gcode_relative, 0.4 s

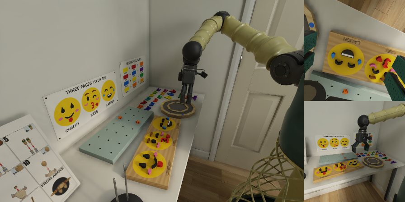R 464 -365 199, 2 1 -100, 43 90 2, 112. Base. Camera 751 276 510, -15 -89 -43, -99 17 0

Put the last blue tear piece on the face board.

G91 G1 X-18.4 Y-2.6 Z9.0 A0.0 B0.0 C0.0 S112.0
